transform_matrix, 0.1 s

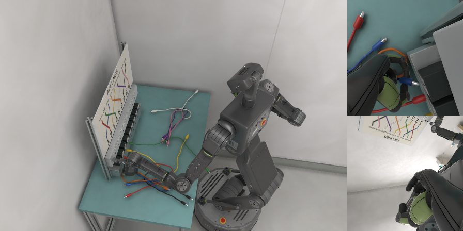R 199 -233 318, 16 11 98, 32 94 -15, 17, tips 17 24 107, 17 69 108, 6 44 74, -10 40 66, -21 39 59. L 466 512 39, 66 -43 -61, 33 -56 76, 0, tips 14 -36 105, 27 -55 108, 7 -46 62, -10 -44 56, -22 -42 50. Base. Camera -436 1106 1746, 42 -48 -77, -76 -64 -2
right matrix: 0.936 0.315 0.159 0.199 -0.333 0.937 0.106 -0.233 -0.115 -0.152 0.982 0.318; gripper: 0.017; thumb: 0.017 0.024 0.107; index: 0.017 0.069 0.108; middle: 0.006 0.044 0.074; ring: -0.010 0.040 0.066; little: -0.021 0.039 0.059
left matrix: 0.673 0.333 0.660 0.466 0.704 -0.563 -0.434 0.512 0.227 0.757 -0.613 0.039; gripper: 0.000; thumb: 0.014 -0.036 0.105; index: 0.027 -0.055 0.108; middle: 0.007 -0.046 0.062; ring: -0.010 -0.044 0.056; little: -0.022 -0.042 0.050
base: 0.000 0.000 0.000

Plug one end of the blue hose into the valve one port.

right gripper: 0.018; index: 0.017 0.070 0.108
left matrix: 0.673 0.332 0.661 0.467 0.703 -0.564 -0.433 0.513 0.229 0.756 -0.613 0.040; thumb: 0.019 -0.047 0.099; index: 0.021 -0.045 0.100; middle: 0.007 -0.046 0.061; ring: -0.010 -0.044 0.055
